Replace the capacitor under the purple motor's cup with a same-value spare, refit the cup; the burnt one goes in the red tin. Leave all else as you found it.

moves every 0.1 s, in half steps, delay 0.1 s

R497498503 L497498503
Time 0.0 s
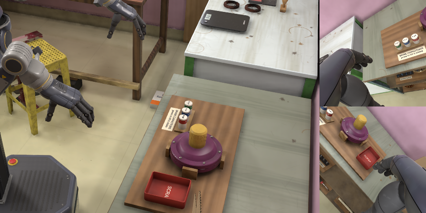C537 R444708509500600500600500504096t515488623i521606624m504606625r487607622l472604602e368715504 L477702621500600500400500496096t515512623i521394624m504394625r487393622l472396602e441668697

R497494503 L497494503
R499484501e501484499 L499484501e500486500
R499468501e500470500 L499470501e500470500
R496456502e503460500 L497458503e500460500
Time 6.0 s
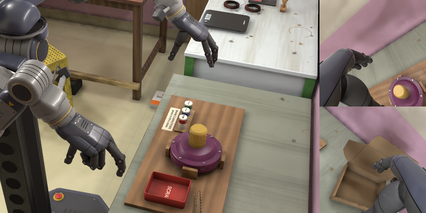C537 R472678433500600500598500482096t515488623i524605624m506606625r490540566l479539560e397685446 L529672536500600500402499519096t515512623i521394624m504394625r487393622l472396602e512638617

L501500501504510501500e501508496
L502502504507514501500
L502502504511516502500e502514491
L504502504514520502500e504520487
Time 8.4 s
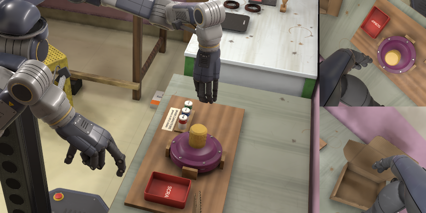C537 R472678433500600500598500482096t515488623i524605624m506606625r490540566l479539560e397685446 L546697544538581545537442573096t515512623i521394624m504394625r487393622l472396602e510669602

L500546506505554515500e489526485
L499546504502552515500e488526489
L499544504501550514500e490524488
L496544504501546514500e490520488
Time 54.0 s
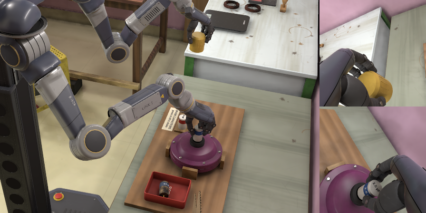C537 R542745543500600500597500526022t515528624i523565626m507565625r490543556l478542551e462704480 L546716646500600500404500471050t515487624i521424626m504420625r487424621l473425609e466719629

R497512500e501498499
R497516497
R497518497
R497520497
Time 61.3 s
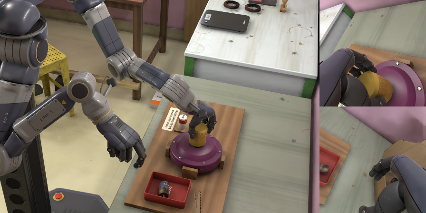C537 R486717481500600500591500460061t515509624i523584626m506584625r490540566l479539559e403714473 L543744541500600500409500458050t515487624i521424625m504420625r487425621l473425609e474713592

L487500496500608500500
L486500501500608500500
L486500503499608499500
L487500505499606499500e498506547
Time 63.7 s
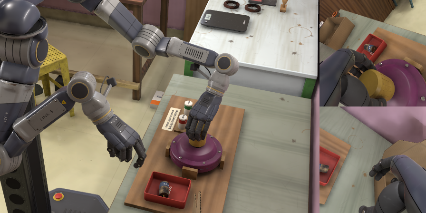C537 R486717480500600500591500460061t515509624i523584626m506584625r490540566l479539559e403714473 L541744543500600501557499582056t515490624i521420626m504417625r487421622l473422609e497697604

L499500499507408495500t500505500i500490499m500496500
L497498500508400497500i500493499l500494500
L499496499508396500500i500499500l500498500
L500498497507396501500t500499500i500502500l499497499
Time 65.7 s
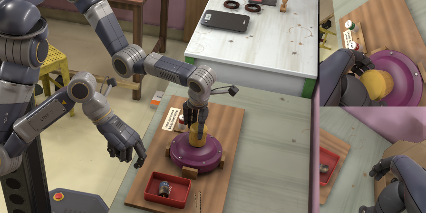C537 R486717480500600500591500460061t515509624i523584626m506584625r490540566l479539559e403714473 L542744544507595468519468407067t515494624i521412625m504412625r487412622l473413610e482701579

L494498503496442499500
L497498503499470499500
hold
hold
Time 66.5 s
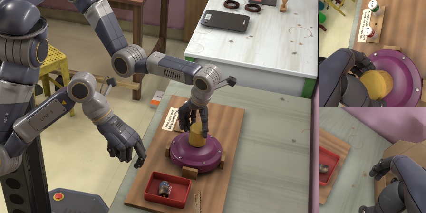C537 R486717480500600500591500460061t515509624i523584626m506584625r490540566l479539559e403714473 L542744544515594469542466416059t515491625i521417625m504418626r487416622l473420610e482700577

L500498503500516500500t501495500m500502499r500506500l500501499
L500500503499534499500t501480498i500510500m501506499
L503500503499568499500t502465493i500516498m501509498e501516525
L506498503500600500500t502463492i500519498m501511498
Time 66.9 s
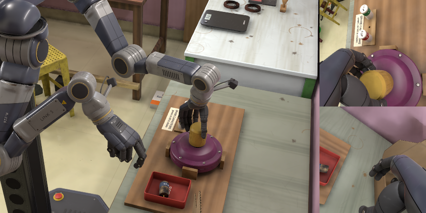C537 R486717480500600500591500460061t515509624i523584626m506584625r490540566l479539559e403714473 L542744544509594467525465409057t516490625i521418625m504418625r487422622l472421609e482701579

L507500501500612500500t501463492i499521497m500513498r500502500l500502500
L506500500499614499500r500503500
L504500498497616500500m501514497
L504500498497616500500
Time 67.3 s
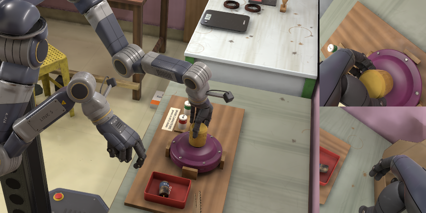C537 R486717480500600500591500460061t515509624i523584626m506584625r490540566l479539559e403714473 L542744543478594475440466427055t516488624i521418625m503418626r487425622l472422609e481707588

L501500499497614500500
L500500497497614500500
L500500497497616503500e509504538
L497500497497616503500
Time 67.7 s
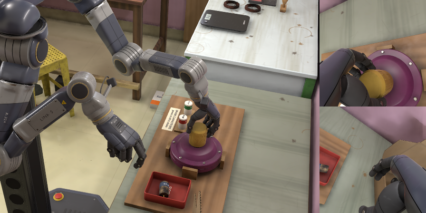C537 R486717480500600500591500460061t515509624i523584626m506584625r490540566l479539559e403714473 L542745542466594501406466500055t516488624i521418625m504418625r487425622l472423609e482710597

L496500496499614501500
L494500497499614501500
L493500499500614503500
L492500500500614503500
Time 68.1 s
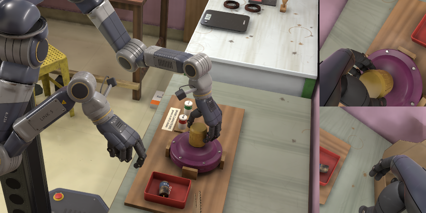C537 R486717480500600500591500460061t515509624i523584626m506584625r490540566l479539559e403714473 L541745542477594524432467565055t516488624i521418625m504418625r487425622l472423609e484709600

L493500502500616503500
L492500503503616503500t500465491
L490500505501614501500
L492500506501614501500
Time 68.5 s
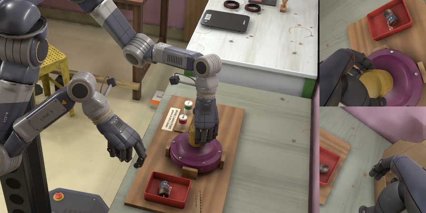C537 R486717480500600500591500460061t515509624i523584626m506584625r490540566l479539559e403714473 L541745543503594533507466594055t515488624i521417625m504417625r487425622l472423609e489704601

L493500507503614500500
L493500507504616498500t501467492
L495500509504616498500
L496500507503610500500t501468493i500520497m501514497
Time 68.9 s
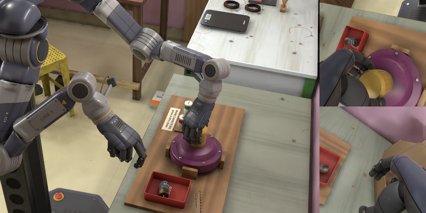C537 R486717480500600500591500460061t515509624i523584626m506584625r490540566l479539559e403714473 L541745543528594519577467555055t514488624i521418625m504417625r487425622l472423609e495697599

L496500507501590499500t501469494m501513498
L497500506501564496500
L496500504501534496500t502470494i499519497
L497500503503512497500i499518497
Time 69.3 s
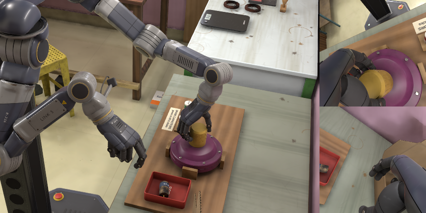C537 R486717480500600500591500460061t515509624i523584626m506584625r490540566l479539559e403714473 L541745543533594500594467502055t514488624i522418625m504417625r487425622l472423609e498692595

hold
hold
Lt501477497i500513499m500509499
L497498503498496496500t500492500i500504500m500503500
Lt500501500i500499500m500499500r500499500l500499500
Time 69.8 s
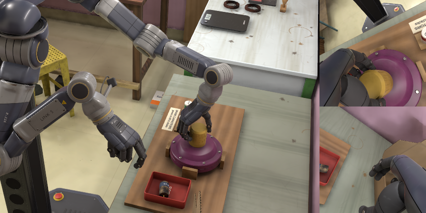C537 R486717480500600500591500460061t515509624i523584626m506584625r490540566l479539559e403714473 L541745543533595500595467499055t514488624i521418625m504418625r487425622l472423609e499691595

L497500503500494497500t500502500i500498500m500498500r500497500l500497500
L499500501500478497500t501502500i500497500m500497500r500496500l500496500
L499500499500458497500t501503500i500496500m500496500r500495500l500495500
L498498496500430497500t501505500i500495500m500495500r500489500l501492500e496512513
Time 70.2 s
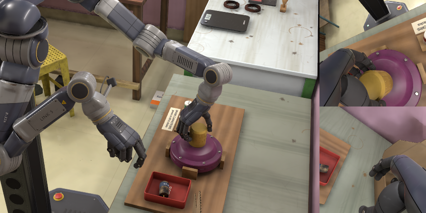C537 R486717480500600500591500460061t515509624i523584626m506584625r490540566l479539559e403714473 L541745544533594504593466512062t514492624i522415625m504415626r487422622l472419609e498693596

L498498496499408499500t501503500i500497500m500497500
L500498497500398500500t501501500m500499500
L503498497500396500500
L503498497500394500500t500499500
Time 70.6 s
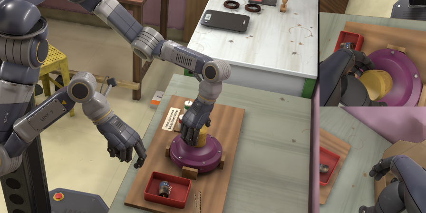C537 R486717480500600500591500460061t515509624i523584626m506584625r490540566l479539559e403714473 L541745543526594523571466562069t515496624i522412625m504411626r487412622l473412609e496696598

L503500497499394499500t500499500
L504500498499396499500
L504498501500396500500
L504498501500396500500
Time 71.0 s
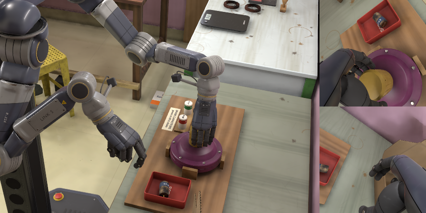C537 R486717480500600500591500460061t515509624i523584626m506584625r490540566l479539559e403714473 L541745543502594534505466594068t515495624i522412625m504411626r487412622l473412609e491703601

L504498501500396500500
L503498503500396500500
L503500506499396499500
L503500506499396499500
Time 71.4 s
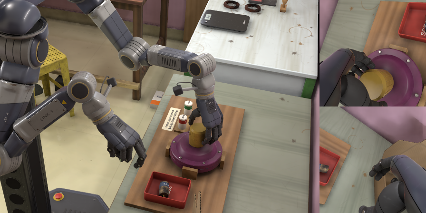C537 R486717480500600500591500460061t515509624i523584626m506584625r490540566l479539559e403714473 L542745543476594525436465569068t515495624i522412625m504411626r487412622l473412609e485708601

L502498507500396500500
L502498507501396501500
L499500507500396500500
L498500509500396500500e500492476
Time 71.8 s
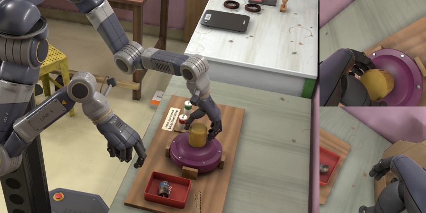C537 R486717480500600500591500460061t515509624i523584626m506584625r490540566l479539559e403714473 L542745543466594501406466502068t515495624i522412625m504411626r487412622l473412609e482710597

L498500509500396500500
L496498507500396500500
L495498506500396500500
L495500506500396500500
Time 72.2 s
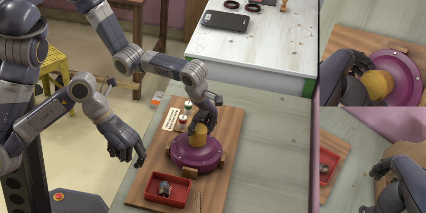C537 R486717480500600500591500460061t515509624i523584626m506584625r490540566l479539559e403714473 L542745543476594476433466434068t515495624i522412625m504411626r487412622l473412609e481708591

L493498505500396500500
L493498505500396500500
L492498503500400500500
L492498503500418500500
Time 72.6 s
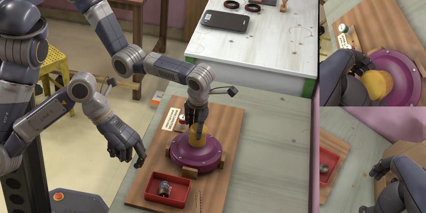C537 R486717480500600500591500460061t515509624i523584626m506584625r490540566l479539559e403714473 L542745544500594466500466406068t515494624i522412625m504411626r487412622l473412609e482703582

L494498503500440500500
L497500503500468500500
hold
hold
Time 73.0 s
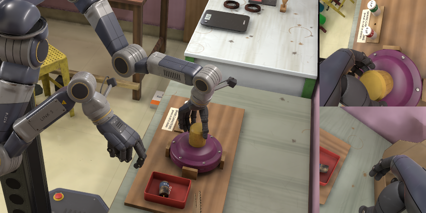C537 R486717480500600500591500460061t515509624i523584626m506584625r490540566l479539559e403714473 L542745544515594470543466416068t515494624i522412625m504411626r487412622l473412609e482700578

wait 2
L499498501t500495500i499504500m500504500r500504500l499504500
Lt500489500i499511500m500511500r500510500l499505500
L496498502499502499500t500491500i499505500m500502499r500505500l499503500
L497498503499504499500t501480498i500509500m500503499r500503500l500501500
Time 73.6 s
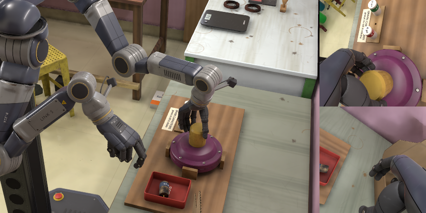C537 R486717480500600500591500460061t515509624i523584626m506584625r490540566l479539559e403714473 L542745544515594470542466416059t515491624i521417625m504417626r487418622l472416609e482700578

L497498503500516500500t502467494i500514499m500505499
L500498503500536500500t502465493i500517498m500508499
L502500504500570500500t501464491i499521497m500511498r500503500l500503500
L503500506499600499500i499522496m501512498r500504500l500504500
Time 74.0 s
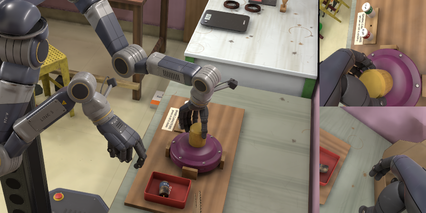C537 R486717480500600500591500459061t515509624i523584626m506584625r490540566l479539559e403714473 L542745543509594467524466409055t516486624i521416626m504416625r487419622l472417609e482702580

L504500504497612500500e499526545
L504500501499616501500
L504500501499616499500
L503500500499616499500
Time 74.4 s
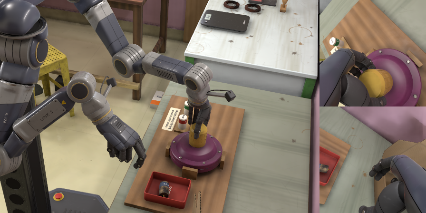C537 R486717480500600500591500459061t515509624i523584626m506584625r490540566l479539559e403714473 L542745543481594472448466421055t516486624i521417625m504416625r487422622l472420609e481707589

L501500499497616500500
L501500499499616501500t500467492i499522497
L500500497499616501500
L500500497499616501500t500468492i499521497
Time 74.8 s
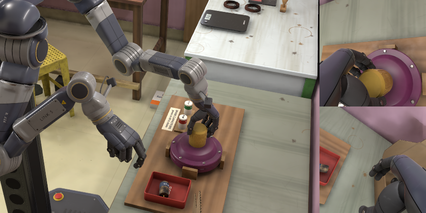C537 R486717480500600500591500460061t515509624i523584626m506584625r490540566l479539559e403714473 L542745542466594497407466489055t516486624i521416625m504416625r487422622l472420609e481710596

L497500497499616501500
L496500499499616501500t500469493e521490525
R499500501 L496500499499616501500
L493500499499616501500i500520497m501511498
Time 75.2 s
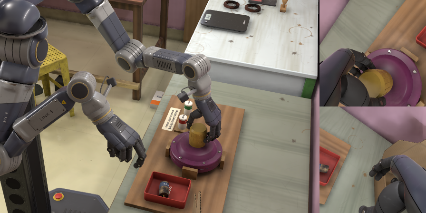C537 R486717480500600500591500460061t515509624i523584626m506584625r490540566l479539559e403714473 L541745542476594524432466565055t515486624i521417625m504416625r487422622l472420609e485708601

L492500500501616501500
L493500502501616501500
L493500502501616501500
L492500503501616501500
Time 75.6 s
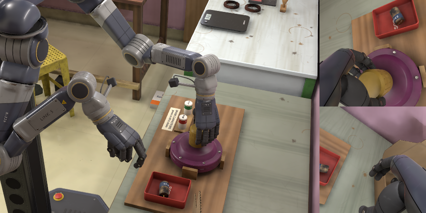C537 R486717481500600500591500460061t515509624i523584626m506584625r490540566l479539559e403714473 L541745543499594534496466594055t515487624i522417625m504416625r487422622l472420609e489704602

L490500505501616501500
L492500506503614500500
L493500507503614500500
L493500507501612499500
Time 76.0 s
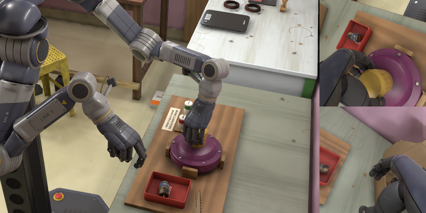C537 R486718481500600500591500460061t515509624i523584626m506584625r490540566l479539559e403714473 L541745543528594519576466556055t514487624i522417625m504416625r487422622l472420609e497695598

L495500506501592499500
L496498504503566500500t502469494i498519498
L494498503501534499500
hold
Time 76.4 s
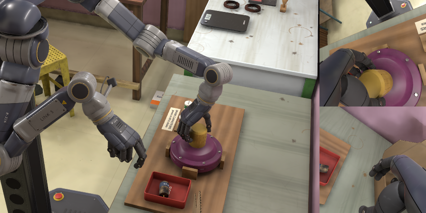C537 R486718480500600500591500460061t515509624i523584626m506584625r490540566l479539559e403714473 L541745544533594500594467502055t515487624i522417625m504416625r487422622l472420609e499692595

L494500500501502499500t502468493
Lt503466492i499520497
Lt503465491i499521497
Lt502473495i499516498m500508499
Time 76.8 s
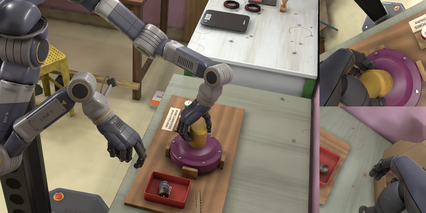C537 R486717480500600500591500460061t515509624i523584626m506584625r490540566l479539559e403714473 L541745543533594499594467500055t515487624i521417625m504417625r487422622l472420609e499691595

L494498503500498497500t500491499i500505500m500503500
Lt500501500i500499500m500499500r500499500l500499500
L494500500500496497500t500502500i500498500m500498500r500497500l500497500
L496498502501494499500t500502500i500496500m500496500r500496500l500496500
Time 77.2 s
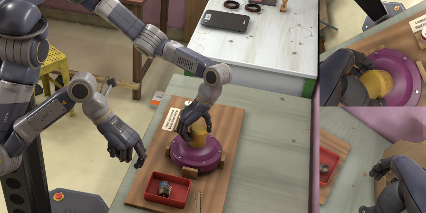C537 R486717480500600500591500460061t515509624i523584626m506584625r490540566l479539559e403714473 L541746543534594500594466501060t515491624i521416625m504416625r487421622l472419609e498692595

L497498500501478499500t500503500i500495500m500495500r500495500l500496500
L499498499500458497500t500505500m500497500r500492500l501494500
L499500499499426499500i500499500m500499500
L500500497500400500500t500502500e489520517
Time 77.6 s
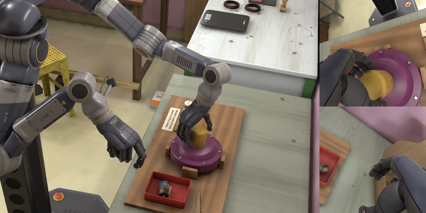C537 R486717480500600500591500460061t515509624i523584626m506584625r490540566l479539559e403714473 L541745543533594508591466523068t515494624i521411625m504412625r487415622l473413609e498693596

L500498497500388500500t500499500
L501498496500386500500l500499500
L503500497500386500500
L504498498499386499500l499498500
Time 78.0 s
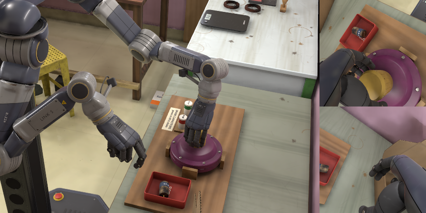C537 R486717480500600500591500460061t515509624i523584626m506584625r490540566l479539559e403714473 L541746543512594532534466588068t515495624i521412625m504412625r487412622l473411609e493701600

L504498498499388499500
L506500500500388500500
L504500501500386500500
L504498504500386500500
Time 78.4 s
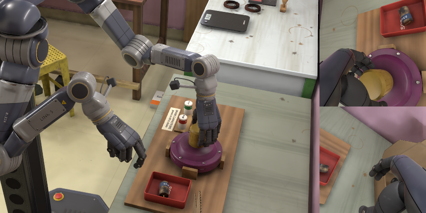C537 R486717480500600500591500460061t515509624i523584626m506584625r490540566l479539559e403714473 L541746542484594530455466583068t515495624i521412625m504412625r487412622l472411609e486707601

L504498504500386500500
L503500506500386500500
L502500507500388500500
L500498508500388500500e494500480
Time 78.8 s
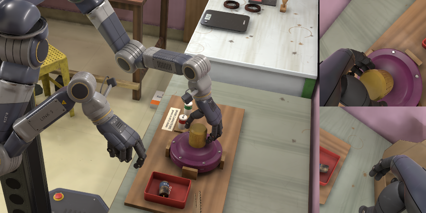C537 R486717480500600500591500460061t515509624i523584626m506584625r490540566l479539559e403714473 L542746543467594510411466529068t515495624i521412625m504412625r487412622l472411609e483710599

L499498507500386500500
L499500507500386500500
L496500507500386500500
L495498509500386500500
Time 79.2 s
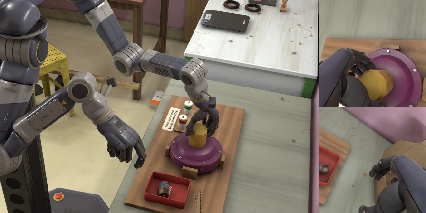C537 R486718480500600500591500460061t515509624i523584626m506584625r490540566l479539559e403714473 L542746543473594478426465442068t515495624i521412625m504412625r487412622l472411609e481709592

L495498509500388500500
L493500507500388500500
L493500505500386500500
L492498503500390500500
